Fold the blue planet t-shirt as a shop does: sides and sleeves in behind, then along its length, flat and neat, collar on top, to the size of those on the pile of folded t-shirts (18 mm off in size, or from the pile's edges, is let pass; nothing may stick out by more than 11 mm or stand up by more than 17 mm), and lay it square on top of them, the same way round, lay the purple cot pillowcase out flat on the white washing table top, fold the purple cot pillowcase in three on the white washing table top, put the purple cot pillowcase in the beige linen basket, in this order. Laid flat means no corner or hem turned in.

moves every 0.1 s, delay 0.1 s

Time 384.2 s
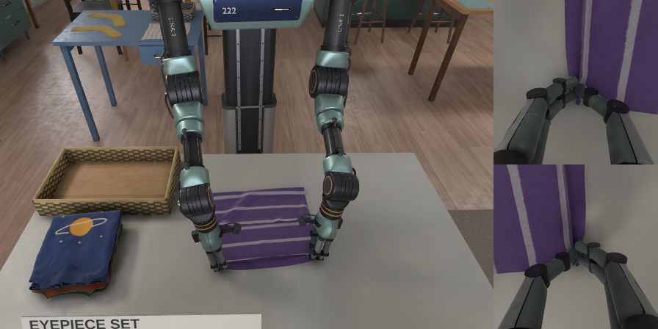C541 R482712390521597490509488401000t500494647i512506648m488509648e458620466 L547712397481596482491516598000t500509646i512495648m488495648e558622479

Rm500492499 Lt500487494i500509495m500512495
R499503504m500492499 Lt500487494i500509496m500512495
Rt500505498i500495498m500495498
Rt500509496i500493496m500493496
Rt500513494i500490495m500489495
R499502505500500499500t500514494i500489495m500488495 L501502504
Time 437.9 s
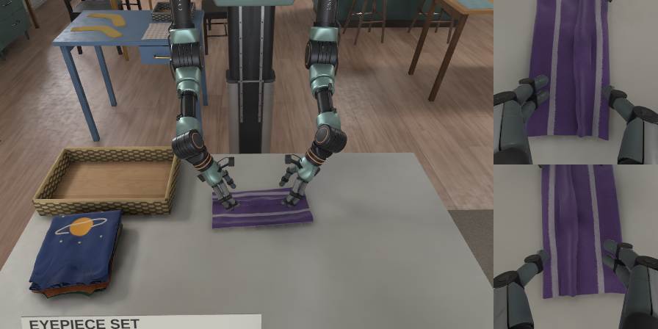C541 R489704447553585497506493400079t500451645i512547647m488547647e452622522 L531704450448585491494507600079t500549646i512453647m488453647e561623529

hold
R500499501 L499499500
hold
hold
hold
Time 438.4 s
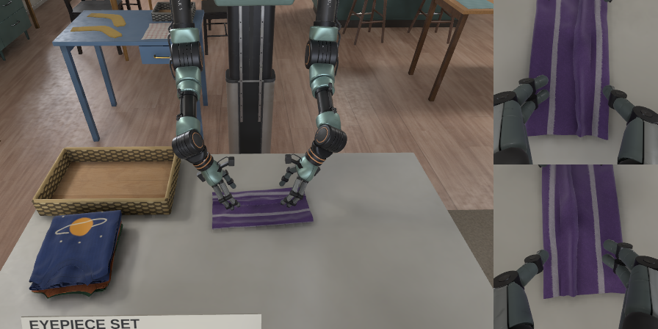C541 R489704447553585497506492400079t500451645i512547647m488547647e452621522 L531704450448585491494507600079t500549646i512453647m488453647e561623529

hold
hold
R500500501 L500500501
R500502500 L500502500
R500503500 L501503500
R500504500 L501504500
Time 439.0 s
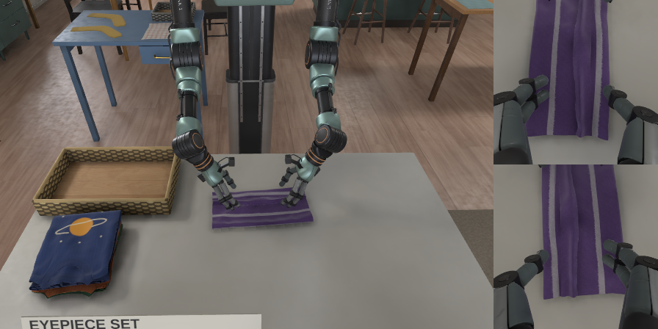C541 R489705447553585497506492400079t500451645i512547647m488547647e452621521 L531705450448585491494507600079t500549646i512453647m488453647e561622528

R500505500 L501505500
R500505500 L500505500
R500505500 L500505501
R500505500 L500505500
R500505500 L501505500
